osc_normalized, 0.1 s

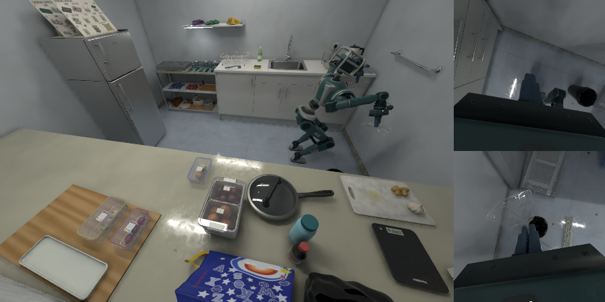R 164 -583 924, 14 -45 -88, -95 -31 1, 2. L 363 242 946, 31 1 -95, 1 -100 0, 0. Base. Camera -792 -1696 1640, -12 71 -69, 99 13 -4

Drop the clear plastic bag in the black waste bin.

[-0.001, 0.000, -0.057, 0.000, 0.000, 0.000, 1.00, 0.000, 0.000, -0.050, 0.000, 0.000, 0.000, 0.98, 0.000, 0.000, 0.000]
